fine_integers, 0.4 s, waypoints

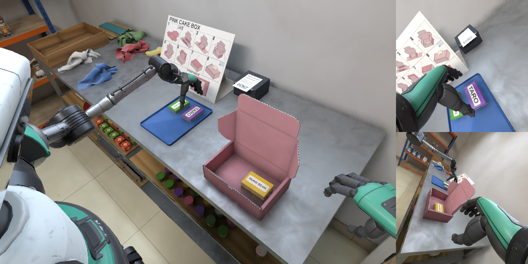R 480 -260 1015, 17 39 -90, 35 83 43, 62, tips 15 8 124, 21 85 125, 4 86 126, -12 86 121, -28 88 110. L 642 374 900, -1 0 -100, -100 -3 1, 93, tips 15 7 124, 21 -101 126, 4 -101 125, -13 -102 122, -27 -98 105. Base. Camera 136 -258 1510, 45 55 -71, 70 -70 -10
47969,-25969,101479,5905,29207,6540,6247,1486,800,12429,2123,8528,12526,414,8567,12551,-1246,8606,12141,-2799,8777,10958,64220,37443,90035,22517,-21849,-119,9330,1485,741,12444,2084,-10090,12580,386,-10087,12529,-1257,-10165,12184,-2718,-9814,10548,0,0,0

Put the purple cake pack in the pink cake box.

47978,-25958,101478,5904,29208,6543,6281,1495,779,12428,2120,8566,12527,416,8582,12554,-1243,8622,12143,-2774,8712,10948,64399,37171,82564,22531,-21851,-132,9319,1490,750,12456,2079,-10086,12583,382,-10104,12528,-1248,-10158,12161,-2779,-10091,10384,3,-10,-3
